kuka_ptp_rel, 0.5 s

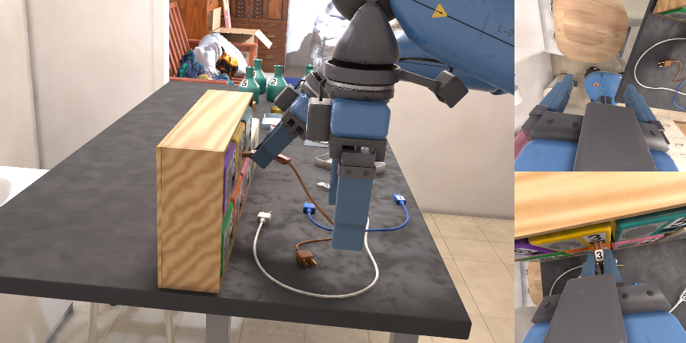R joints -9 11 83 -7 -57 11, 639 -148 930, 62 0 -79, 0 -100 0, 17. L joints -5 17 93 0 -110 5, 531 176 982, 0 0 -100, 0 -100 0, 94. Torso joints 803. Camera 584 690 1206, 7 -94 -34, -99 -9 5

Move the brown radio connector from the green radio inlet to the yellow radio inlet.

R: PTP_REL {A1 0.13, A2 0.97, A3 -1.37, A4 0.08, A5 0.37, A6 -0.11}
R: GRIP(0.2)
L: PTP_REL {A1 0.00, A2 0.10, A3 -0.21, A4 0.00, A5 0.07, A6 0.00}
